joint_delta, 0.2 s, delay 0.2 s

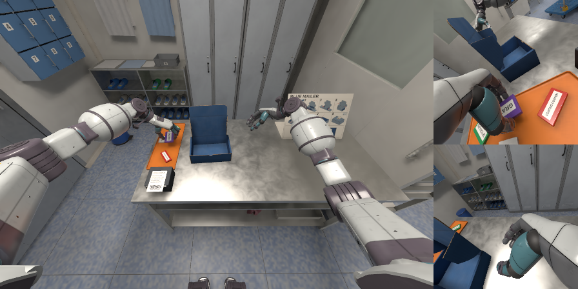R joints 49 29 -21 73 71 -73 24, 800 -210 962, -25 70 -67, 96 8 -26, 46, tips 21 24 153, 30 91 155, 6 91 154. L joints 73 43 -74 61 110 -62 -78, 785 306 879, 7 1 -100, -15 99 0, 50, tips 21 -22 153, 30 -92 154, 6 -92 154. Torso joints 554. Base. Head 0 48. Camera 127 0 1533, 67 0 -74, 0 -100 0

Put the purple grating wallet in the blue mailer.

R498501501505500500502501t500500500i500499500m500500500 L500540496582479534580485t501483497i500511498m500507498 B500500500 E500500
